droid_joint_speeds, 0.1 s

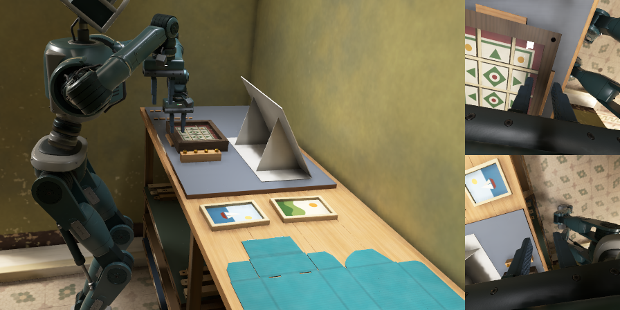R joints 140 75 -100 121 -56 115 -45, 290 -318 1187, -1 1 -100, -99 -14 0, 35. L joints 103 33 -109 122 -88 74 7, 355 96 948, 1 0 -100, -98 -18 -1, 31. Torso joints 408. Base. Camera 277 -1674 1590, 16 91 -38, 99 -13 8

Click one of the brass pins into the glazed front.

[0.00, -0.01, 0.00, 0.00, 0.01, 0.00, 0.01, 0.69, -0.07, -0.40, 0.10, -0.27, 0.05, 0.02, 0.13, 0.77, 0.000, 0.000, 0.000, 0.00]
